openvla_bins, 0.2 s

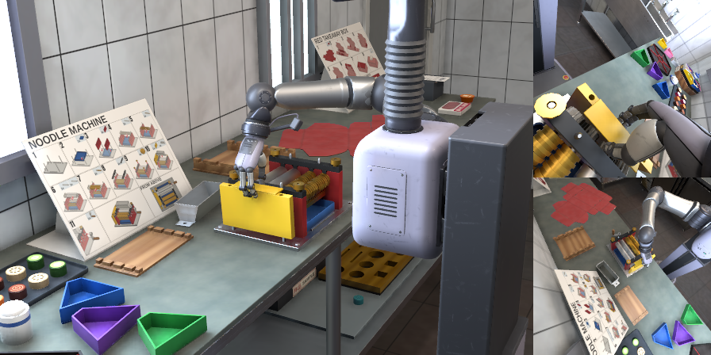R -22 24 1627, 15 83 53, -50 53 -69, 28, tips 13 19 104, 20 60 105, 6 60 105, -9 36 46. Base. Camera 714, -3 -94 -35

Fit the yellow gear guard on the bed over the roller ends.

129 133 130 128 128 128 43 128 128 128 128 128 128 128 128 128 128 128 128 128 128 128
